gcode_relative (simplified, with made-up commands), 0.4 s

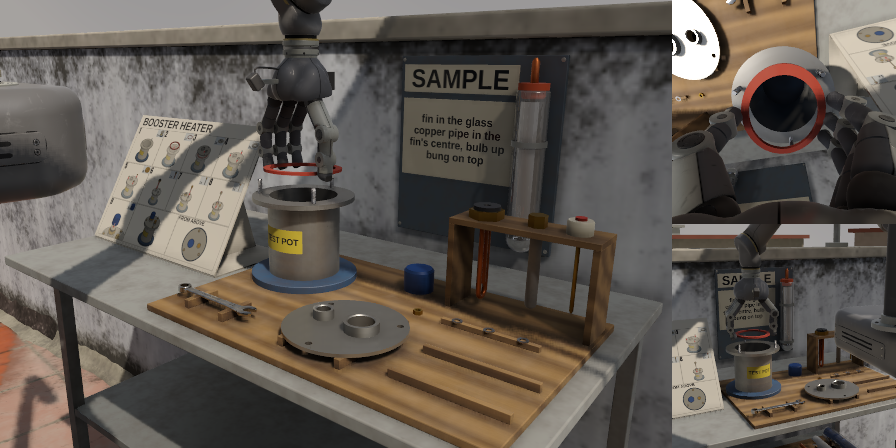R 643 226 219, 0 0 -100, 13 99 0, 111, tips 0 -69 176, 30 64 178, 0 65 179, -30 63 178. Base. Camera -30 -565 385, 67 70 -26, 72 -69 0

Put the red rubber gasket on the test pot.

G91 G1 X0.3 Y0.0 Z-25.5 A-0.1 B0.0 C1.1 S107.9
